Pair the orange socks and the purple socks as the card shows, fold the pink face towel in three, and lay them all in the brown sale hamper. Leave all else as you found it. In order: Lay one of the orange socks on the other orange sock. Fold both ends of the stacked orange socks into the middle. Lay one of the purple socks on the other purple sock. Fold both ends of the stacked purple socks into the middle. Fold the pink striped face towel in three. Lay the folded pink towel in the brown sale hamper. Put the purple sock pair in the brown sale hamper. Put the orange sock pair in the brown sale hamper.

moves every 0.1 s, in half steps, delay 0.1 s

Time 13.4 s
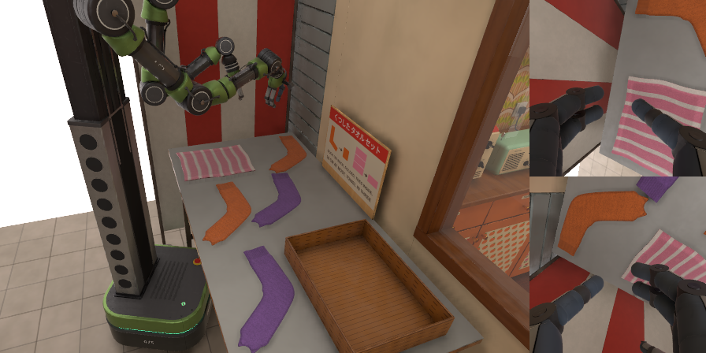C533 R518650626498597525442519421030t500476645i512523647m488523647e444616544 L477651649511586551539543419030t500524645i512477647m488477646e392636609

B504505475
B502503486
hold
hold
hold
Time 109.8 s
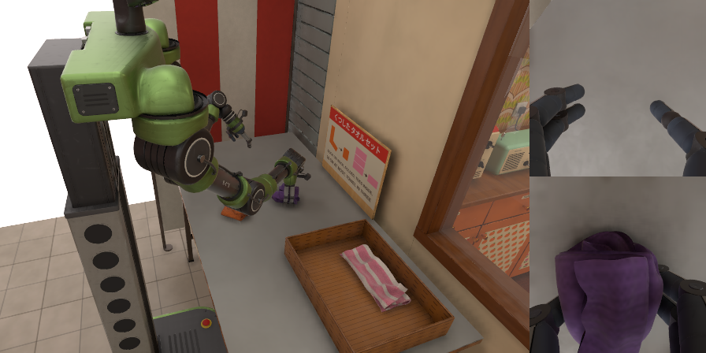C533 R533729559500600500501500400032t500471645i512521645m488519647e491660467 L481694615524588541576510436070t500544645i512457646m488457646e430684532

R503422480i500503501
R509408463500498500500
R514402448
R520404431500496500500
R521410420500496500500
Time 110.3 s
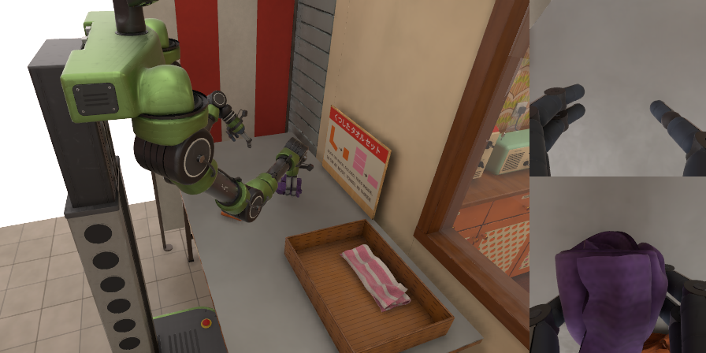C533 R534714555500600500501500400035t500471645i512528646m488519647e490664463 L481694616524588541576510436070t500544645i512457646m488457646e430684532

R524424414499496501500
R521440417499496501500
R516460441
hold
hold
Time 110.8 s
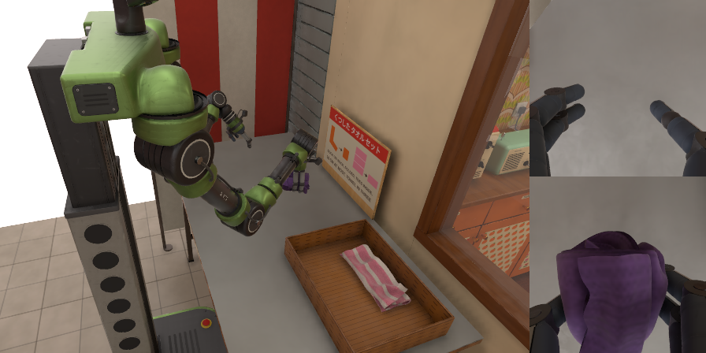C533 R538700541500600500504500400035t500471645i512528646m488519647e491669455 L481694615524588541576510436070t500544645i512457646m488457646e430684532

hold
hold
hold
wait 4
R510500461501496499500
R521498423502494496500
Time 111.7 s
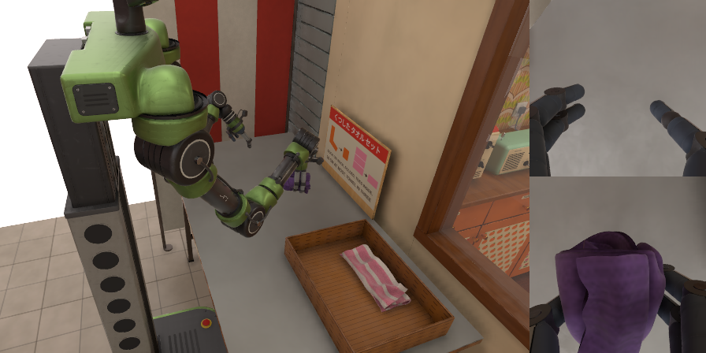C533 R539698538500600500504500400035t500471645i512528646m488519647e492669454 L481694615524588541576510436070t500544645i512457646m488457646e430684532

R530496386503494494500
R536494372504494493500
R538496365503494492500
R536496364500492492500
R536496364500492492500
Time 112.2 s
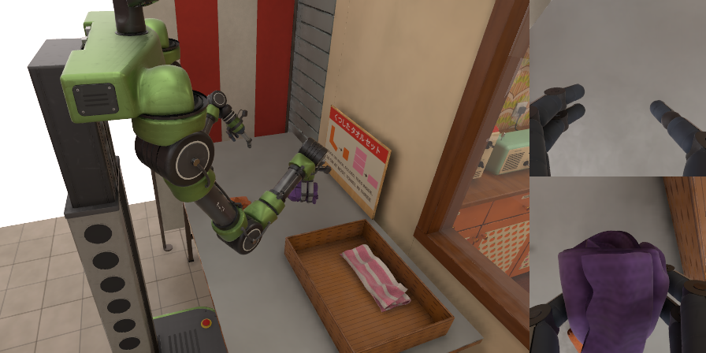C533 R545697519504600502508502400035t500471645i512528646m488519647e490675442 L481694615524588541576510436070t500544645i512457646m488457646e430684532

R536496364500492492500
R536496364500492489500
R536498364500492489500
R536498364499492487500
R536498364499492487500
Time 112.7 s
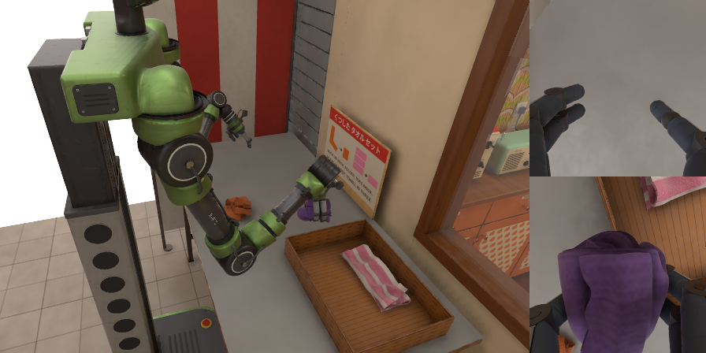C533 R553696491511599504514502401035t500471645i512528646m488519647e486680429 L481694615524588541576510436070t500544645i512457646m488457646e430684532

R536498364498494486500
R535498365499494484500
R536500364498494483500
R535500365495494480500
R535504365494494476500
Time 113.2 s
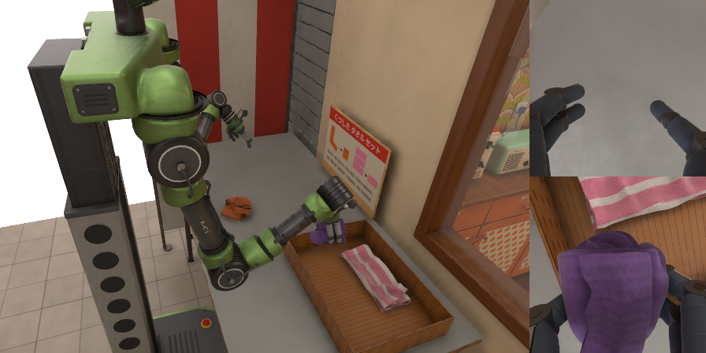C533 R561696464520598505519501402035t500471645i512528646m488519647e482683419 L481694615524588541576510436070t500544645i512457646m488457646e430684532

R535504365494494473500
R533508369491494467500
R533514372487494463500
R530526375484496463500
R530540381484498468500
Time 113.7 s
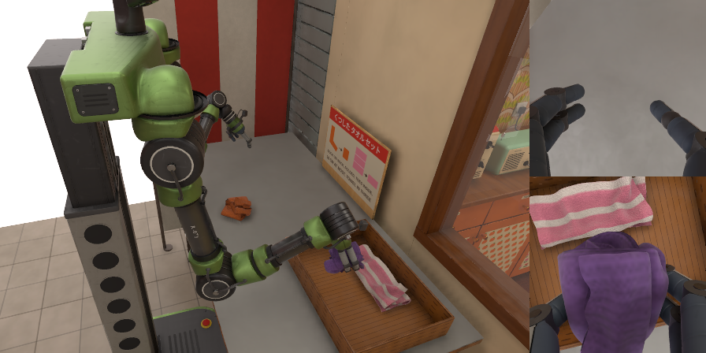C533 R569696437539592502523492403035t500471645i512528646m488519647e476685412 L481694615524588541576510436070t500544645i512457646m488457646e430684532

R525556404485498490500
R519570433490500512500
R514574465495500532500
R509574483499500542500
R506570495502500545500
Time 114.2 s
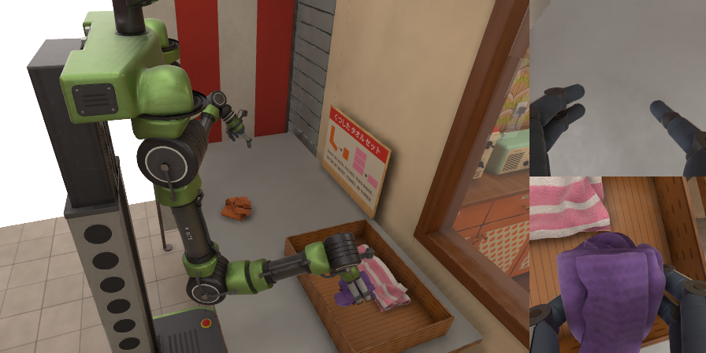C533 R574707419543590495524483404035t500471645i512528646m488519647e474685410 L481694615524588541576510436070t500544645i512457646m488457646e430684532

R503570497503500547500
R501568499506500544500
R501566499507500543500
R501558499506500536500
R501550499506500530500
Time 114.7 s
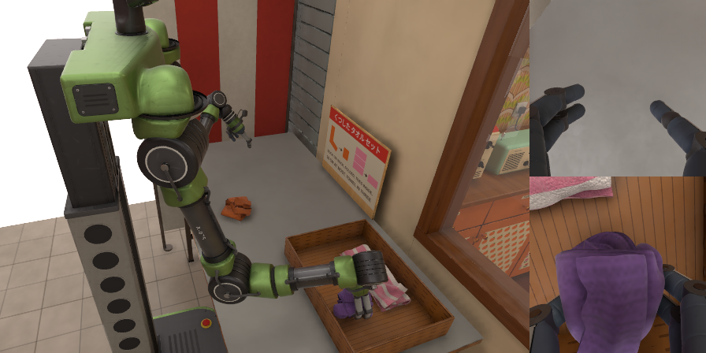C533 R575722419513599497528494404035t500471645i512528646m488519647e488682409 L481694615524588541576510436070t500544645i512457646m488457646e430684532

R500532500
hold
hold
hold
R499502499
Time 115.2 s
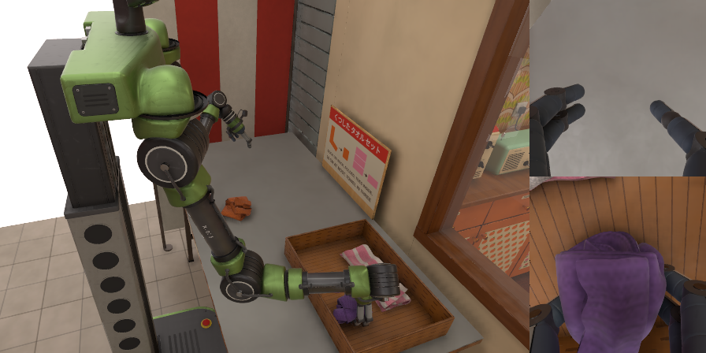C533 R575728419500600500528500404035t500471645i512528646m488519647e494679408 L481694615524588541576510436070t500544645i512457646m488457646e430684532

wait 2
Rt500488500i500510500m500501497
Rt500470500i500521501m500515501
Ri500521501m500521503
Rt500478500i500521500m500521503
Rt500486500i500517499m500521501
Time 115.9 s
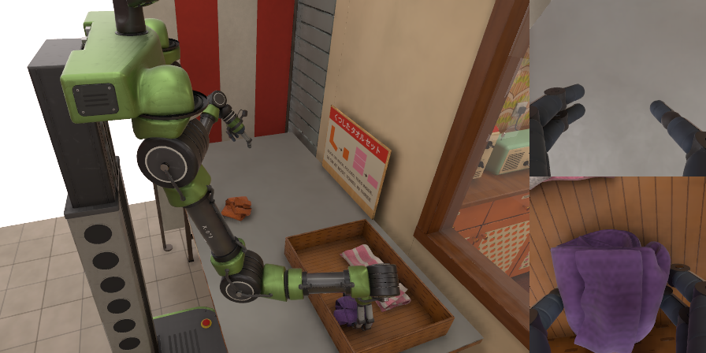C533 R575728419500600500528500404077t500445646i512546648m488532648e494679408 L481694615524588541576510436070t500544645i512457646m488457646e430684532

Rt500492500i500514499m500522499
Ri500511499m500522498
Rm500522496
Ri500503500m500515497
Rm500506499
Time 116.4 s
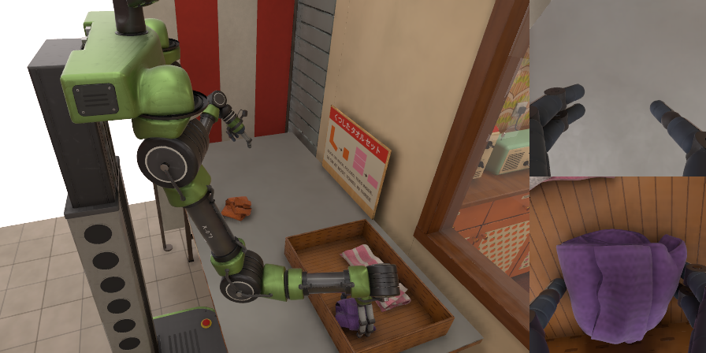C533 R575728419500600500528500404111t500435646i512564647m488563647e494679408 L481694615524588541576510436070t500544645i512457646m488457646e430684532

Rm500499500
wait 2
R497486500497500489500t500491500i500509500m500508501
R496468501495500480500
R491444505494500470500t500492500m500507500
R488426508494500464500
